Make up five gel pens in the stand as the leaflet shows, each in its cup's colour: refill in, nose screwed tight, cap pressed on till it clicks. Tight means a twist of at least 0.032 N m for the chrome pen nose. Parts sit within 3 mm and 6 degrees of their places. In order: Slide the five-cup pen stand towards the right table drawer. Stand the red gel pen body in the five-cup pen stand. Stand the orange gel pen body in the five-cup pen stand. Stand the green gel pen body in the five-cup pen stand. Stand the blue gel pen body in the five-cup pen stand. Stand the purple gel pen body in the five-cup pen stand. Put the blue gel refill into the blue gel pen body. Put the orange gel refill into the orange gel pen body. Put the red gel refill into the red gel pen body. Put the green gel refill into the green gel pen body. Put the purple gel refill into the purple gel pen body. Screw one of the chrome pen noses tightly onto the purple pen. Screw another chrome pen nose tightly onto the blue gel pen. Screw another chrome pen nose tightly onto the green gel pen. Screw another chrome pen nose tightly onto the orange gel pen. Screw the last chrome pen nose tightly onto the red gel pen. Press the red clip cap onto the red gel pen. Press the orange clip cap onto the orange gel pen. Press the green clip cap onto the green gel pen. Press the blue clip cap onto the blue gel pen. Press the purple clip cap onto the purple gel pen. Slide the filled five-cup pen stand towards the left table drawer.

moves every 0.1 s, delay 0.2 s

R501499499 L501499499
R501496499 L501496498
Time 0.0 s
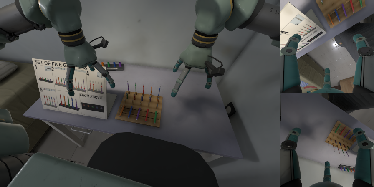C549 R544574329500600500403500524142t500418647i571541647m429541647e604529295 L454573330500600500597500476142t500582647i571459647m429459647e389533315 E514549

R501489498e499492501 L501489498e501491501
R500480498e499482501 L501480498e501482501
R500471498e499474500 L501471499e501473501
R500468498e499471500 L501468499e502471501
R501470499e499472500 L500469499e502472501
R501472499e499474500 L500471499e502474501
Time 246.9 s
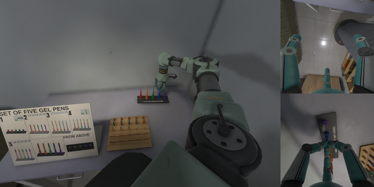C542 R540637417500600500457500410003t500491646i508505646m491505646e571561355 L393574243499600500572501570142t500582647i571459647m429459647e370535179 E455542

R499498498500423500500
R500498498500427500500
R500498498500447500500
hold
hold
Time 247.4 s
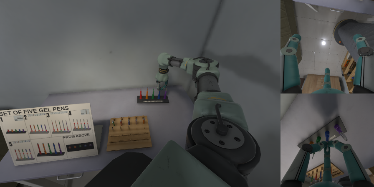C542 R540638416500600500560499420003t500491646i508505646m491505646e571563355 L393575243499600500572501570142t500582647i571459647m429459647e370535179 E455542

hold
hold
hold
R500501499
R500503499500504500500
R500503499500524500500
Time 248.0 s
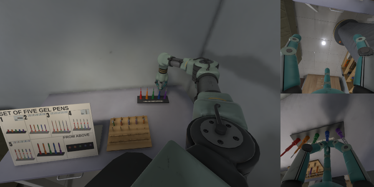C542 R540638417500600500572500431003t500491646i508505646m491505646e571563355 L393575243499600500572501570142t500582647i571459647m429459647e370535179 E455542

R500501498501548500500
R500501498501567500500e497496502
R501501498500575500500i484492490m518491488
R501501499500578500500
R501501499500578500500
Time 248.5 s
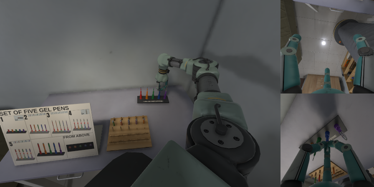C542 R540639417500600500505500400003t500491646i509504646m492505646e570563355 L393575243500600500572501570142t500582647i571459647m429459647e370535180 E455542

R501501498500578500500
R501501498500578500500m516489489
R501501498500578500500e496495502
R501501498500579500500
R500501498500579500500
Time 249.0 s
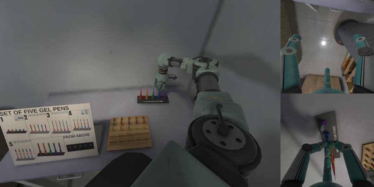C542 R540639417500600500412500452003t500491646i509504646m492505646e570561356 L393575243500600500572501570142t500582647i571459647m429459647e370535180 E455542

R500501498500578500500
R500501498500578500500
R500501498500578500500
R500501498500579500500e496495501
R500501498500579500500
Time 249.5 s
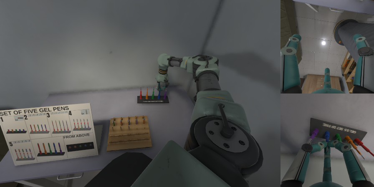C542 R540639417500600500413500549003t500491646i509504646m492505646e570560356 L393575243500600500572501570142t500582647i571459647m429459647e370535180 E455542

R500501498500578500500
R500501498500578500500
R500501498500578500500e494494503
R500501499500578500500
R501501499500578500500
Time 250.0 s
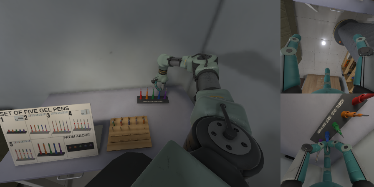C542 R540639417500600500506500600003t500491646i509504646m491505646e569558356 L393575243500600500572501570142t500582647i571459647m429459647e370535180 E455542

R501501499500579500500
R501501499500579500500
R500501499500578500500
R500501499500578500500e493495503
R501501498500574500500
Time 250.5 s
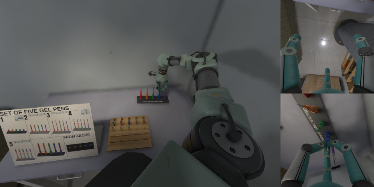C542 R540639417500600500592500538003t500491646i509504646m491505646e568556357 L393575243500600500572501570142t500582647i571459647m429459647e370535180 E455542

R501498498500554500500
R501496498500526500500
R500496498500488500500
R500496498500457500500
R500497498500437500500
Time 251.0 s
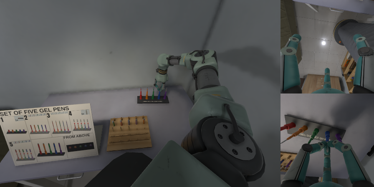C542 R540639417500600500597500477003t500491646i509504646m491505646e568554357 L393575243500600500572501570142t500582647i571459647m429459647e370535179 E455542

R500497498500429500500e499504501
R500498498500427500500i483493490
R500498498500426500500
R501498498500426500500
R501498498500426500500
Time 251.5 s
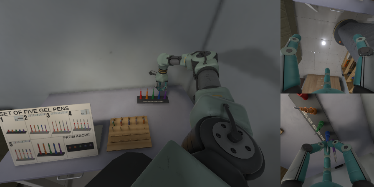C542 R540638416500600500574500568003t500491646i508505646m491505646e569556356 L393575243499600500572501570142t500582647i571459647m429459647e370535179 E455542

R501498498500426500500e498504502
R500498498500426500500
R501498498500426500500
R501498498499426500500
R501498499500427500500
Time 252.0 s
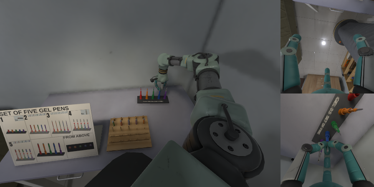C542 R540638416500600500476500597003t500491646i508505646m491505646e570558356 L393575243499600500572501570142t500582647i571459647m429459647e370535179 E455542

R500498499500427500500
R500498499500426500500e496503502
R500498499500426500500
R500498499500426500500
R500498499500426500500
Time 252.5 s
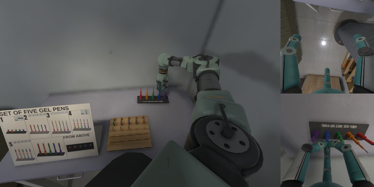C542 R540638416500600500403500526003t500491646i508505646m491505646e570559355 L393575243499600500572501570142t500582647i571459647m429459647e370535179 E455542

R501498499500426500500
R500499499500430500500
R500501499500450500500
R500503498501476500500
R500502498501512500500e496499503
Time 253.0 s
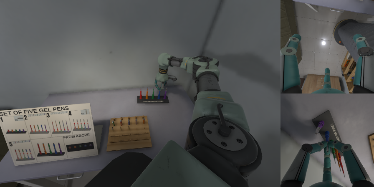C542 R540638417500600499426500433003t500491646i508505646m491505646e570562355 L393575243499600500572501570142t500582647i571459647m429459647e370535179 E455542

R500501498501542500500
R500501498500560500500
R500501498500568500500
R500501498500570500500
R500501498500571500500t500513493i484491490m517490489
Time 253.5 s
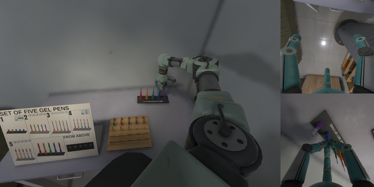C542 R540639417500600500403500476003t500491646i508505646m491505646e570561356 L393575243500600500572501570142t500582647i571459647m429459647e370535180 E455542

R500501498500571500500e496495501
R501501498500571500500
R500501498500571500500
R500501499500571500500
R500501499500571500500
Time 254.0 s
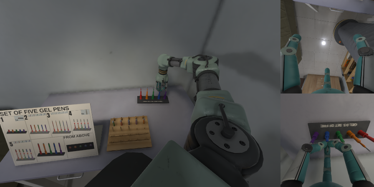C542 R540639416500600500427500569003t500491646i508504646m491505646e570559356 L393575243500600500572501570142t500582647i571459647m429459647e370535180 E455542

R500501499500571500500e494497503
R500501499500571500500
R500500499500571500500i482494490
R500500499500571500500
R500500499500568500500e494494502
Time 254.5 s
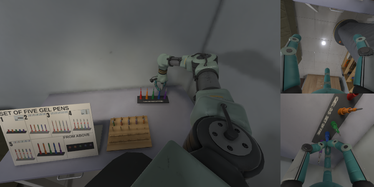C542 R540639417500600500520500598003t500491646i509503646m492507646e569557356 L393575243499600500572501570142t500582647i571459647m429459647e370535180 E455542

R500499498500549500500m515487489
R500497498500527500500
R500497498500511500500
hold
hold
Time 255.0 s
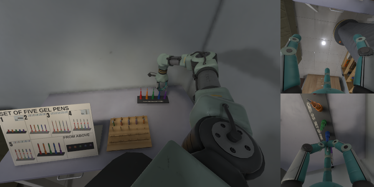C542 R540639416501600500573500568003t500491646i509504646m492506646e568556356 L393575243499600500572501570142t500582647i571459647m429459647e370535179 E455542

hold
hold
Ri481494489
R502500499t500518488i475490483m522484482
R503501501t500519488i474489482m524483481
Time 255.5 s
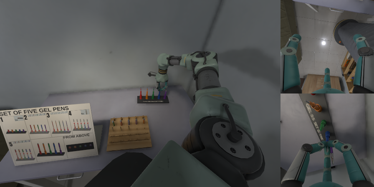C542 R540639416500600500574500567003t500491646i509504646m492505646e568556356 L393575243499600500572501570142t500582647i571459647m429459647e370535179 E455542

R504502501i474488481
R503502501m525485480
R503502501
hold
hold
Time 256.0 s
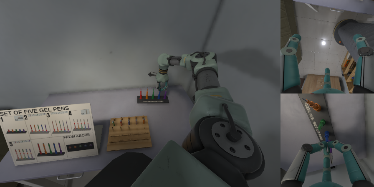C542 R540639418500600500574500567002t500492645i507505646m490503646e568556357 L393575243500600500572500570142t500582647i571459647m429459647e370535180 E455542

Rt500519488i476487482m526487480
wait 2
R503501498500514500500
R504501498500526500500
R504501498500526500500i476487482m527488480
hold
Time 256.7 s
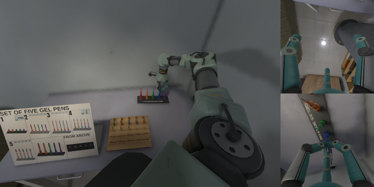C542 R541639418500600500579500562002t500492645i507505646m491504646e568556357 L393575243500600500572500570142t500582647i571459647m429459647e370535180 E455542

hold
hold
hold
R504501498500515499500
R504500498500527499500
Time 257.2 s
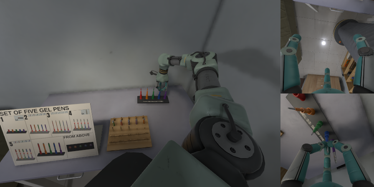C542 R541639417500600500589501546002t500492645i508504646m492505646e568556357 L393575243500600500572500570142t500582647i571459647m429459647e370535180 E455542

R505500498500526499500
Ri474490481m525485480
Ri473491482m524484481
hold
hold
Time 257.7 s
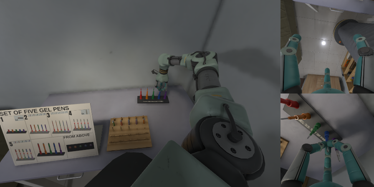C542 R541639417500600500597500523002t500492645i509502646m493507646e569556356 L393575243500600500572500570142t500582647i571459647m429459647e370535179 E455542

R504501498500516499500i473492482m523483481
R504501498500528499500
R504501498500526499500
R504501498500516500500
Ri472493481m522482481
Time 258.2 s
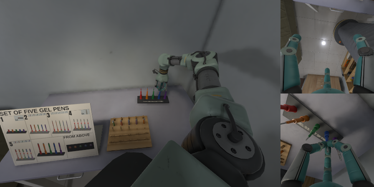C542 R541639417500600500600500504002t500492645i509502646m493506646e569555356 L393575243500600500572500570142t500582647i571459647m429459647e370535179 E455542

hold
hold
R504501498500515499500
R505501497500527499500i471494481m522481481
R505501497500526499500
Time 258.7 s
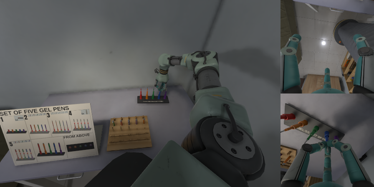C542 R541639417499600500600501495002t500492645i509502646m493506646e569555356 L393575243500600500572500570142t500582647i571459647m429459647e370535179 E455542

hold
hold
hold
R504501497
hold
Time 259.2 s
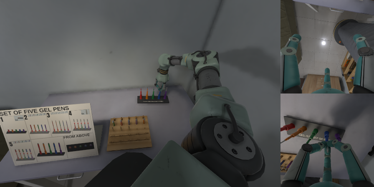C542 R541639417499600500595501470002t500491646i509503646m492505646e569555356 L393575243500600500572501570142t500582647i571459647m429459647e370535179 E455542

R505501497499496499500t500510495i485495492m512490492
R506502498499489499500t500499500i499500500m501500500
R506502498499483499500t500499500i501501500m499501500
R503502498500481499500t500499499i502502500m498502500
R500500498500484499500t500499499i503503500m496502500
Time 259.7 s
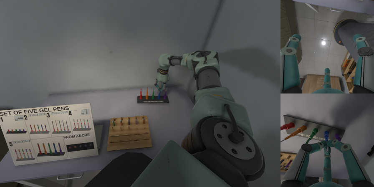C542 R542639417500600500597500477005t500488647i510502646m492505646e569555356 L393575243500600500572501570142t500582647i571459647m429459647e370535179 E455542

R498499498t500496499i505504500m494503500
R498492497t500495499i505504500
R498482498t500495500m496502501
R498469497500497500500t500498501i502502501
R497458495500493500500t500500501
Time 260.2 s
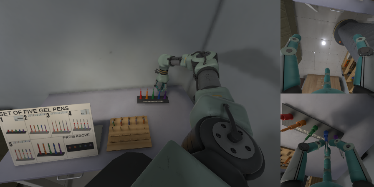C542 R541639416501600499600499493017t500483646i515507646m487509646e569555356 L393575243499600500572501570142t500582647i571459647m429459647e370535179 E455542

R492461489500480500500i500501500m499500500
R486473481500462500500
R481487475500446500500
R479496471499438500500
R477499470499435500500
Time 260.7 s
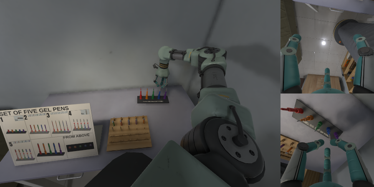C542 R538626413501600500598499521020t500482647i516508646m485509647e575551354 L393575243499600500572501570142t500582647i571459647m429459647e370535179 E455542

R477500469499434500500e503500498
R477500469499434500500
R477501468499434501500
R477502468499435501500
R477503469499435500500
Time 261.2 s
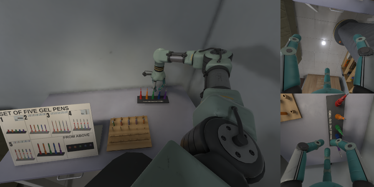C542 R528626401501600500540500592020t500482647i516509646m485509646e577552352 L393575243500600500572501570142t500582647i571459647m429459647e370535179 E455542

R477503469499434500500
R477503469499434500500
R476504468499434501500
R476504468499434501500e491502503
R476505467499434501500e489501505
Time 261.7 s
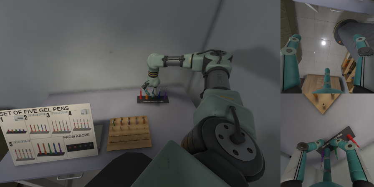C542 R518628388501600499448501585020t500482647i516509646m485509646e577554353 L393575243499600500572501570142t500582647i571459647m429459647e370535179 E455542

R476505468500434501500e487501506
R477507468500434500500
R477507468500435500500
R476508468499435500500
R476508468499434500500
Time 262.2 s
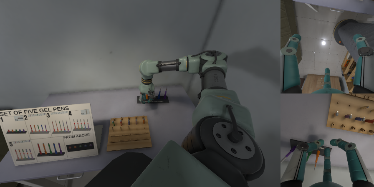C542 R508631375501600500400501506020t500482647i516509646m485509646e573555355 L393575243500600500572501570142t500582647i571459647m429459647e370535179 E455542

R476509468499434500500
R477509468499434501500
R477510468499434501500
R477511468499434501500e474509507
R476512468500434501500e472510507
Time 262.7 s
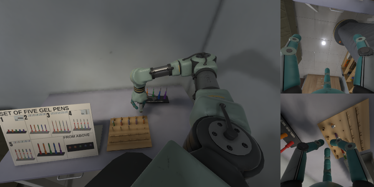C542 R498635362501600500437500422020t500482647i516509646m485509646e565559358 L393575243500600500572501570142t500582647i571459647m429459647e370535180 E455542

R476512468500435501500e470510507
R477513468500436500500
R479512470500439500500
R483513476499451500500
R489518484499467500500
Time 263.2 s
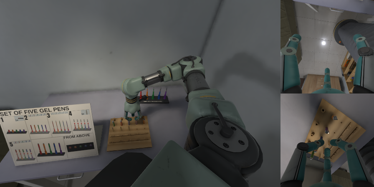C542 R488641349501600500527500404020t500482647i516509646m485509646e553563361 L393575243500600500572501570142t500582647i571459647m429459647e370535180 E455542

R495517491500483501500
R499511496500493501500
hold
hold
hold
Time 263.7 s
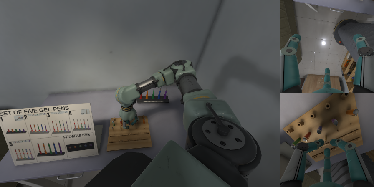C542 R484647344501600499561499421020t500482647i516509646m485509646e549567361 L393575243500600500572500570142t500582647i571459647m429459647e370535179 E455542

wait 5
R501500500
hold
hold
R501499500
hold
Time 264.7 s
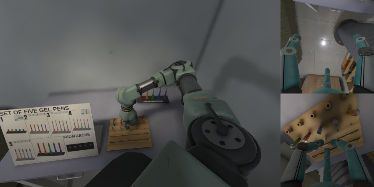C542 R484647344501600499561499421020t500482647i516509646m485509646e549567361 L393575243500600500572500570142t500582647i571459647m429459647e370535180 E455542

hold
R500504499
R499511499
R498518499
R499522499
R500521499
R501517499
